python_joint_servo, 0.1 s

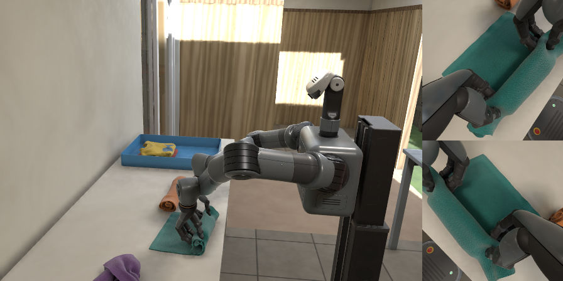R joints 50 55 -60 113 73 -80 55, 479 -98 848, -58 4 -82, 80 22 -55, 6, tips 17 38 122, 25 60 124, 6 61 124, -13 56 121. L joints 99 52 -113 109 102 -46 50, 487 73 848, -58 3 -81, -77 32 56, 6, tips 17 -37 123, 25 -59 123, 6 -60 123, -13 -56 121. Torso joints 627. Base. Camera 332 1263 1605, 9 -95 -30, -99 -11 3
right.servo_j([0.865, 0.956, -1.039, 1.977, 1.266, -1.389, 0.967])
right.gripper.move(0.006)
right.move_thumb(0.017, 0.038, 0.122)
right.move_index(0.025, 0.060, 0.124)
right.move_middle(0.006, 0.061, 0.124)
right.move_ring(-0.013, 0.056, 0.121)
left.servo_j([1.728, 0.903, -1.974, 1.900, 1.787, -0.796, 0.880])
left.gripper.move(0.006)
left.move_thumb(0.017, -0.037, 0.123)
left.move_index(0.025, -0.059, 0.123)
left.move_middle(0.006, -0.060, 0.123)
left.move_ring(-0.013, -0.056, 0.121)
torso.move(0.627)
base.move(0.000, 0.000, 0.000)

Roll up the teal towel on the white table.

right.servo_j([0.893, 0.911, -1.035, 1.876, 1.349, -1.425, 0.912])
right.gripper.move(0.000)
right.move_thumb(0.021, 0.064, 0.110)
right.move_index(0.023, 0.045, 0.118)
right.move_middle(0.006, 0.053, 0.121)
right.move_ring(-0.014, 0.055, 0.121)
left.servo_j([1.696, 0.851, -1.938, 1.784, 1.927, -0.871, 0.762])
left.gripper.move(0.000)
left.move_thumb(0.021, -0.065, 0.110)
left.move_index(0.024, -0.045, 0.118)
left.move_middle(0.006, -0.052, 0.121)
left.move_ring(-0.013, -0.055, 0.121)
torso.move(0.626)
